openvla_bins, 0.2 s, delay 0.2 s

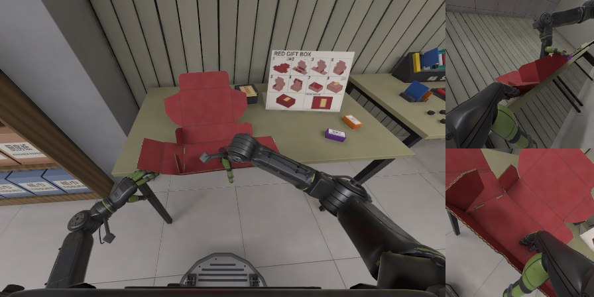R 13 80 638, 2 74 67, -28 -64 72, 96, tips 14 -12 123, 20 99 126, 5 104 123, -12 94 121, -27 96 107. L -284 147 641, 53 -4 85, -40 87 29, 96, tips 15 12 123, 21 -106 124, 4 -105 125, -13 -107 122, -28 -104 102. Base. Head 0 49. Camera 1334, 0 -66 -75

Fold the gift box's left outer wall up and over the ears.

128 128 128 128 128 128 220 128 128 128 128 128 128 128 128 128 128 128 128 128 128 128 131 104 122 97 152 114 255 128 128 128 128 128 128 128 128 128 128 128 128 128 128 128 128 128 128 128 128
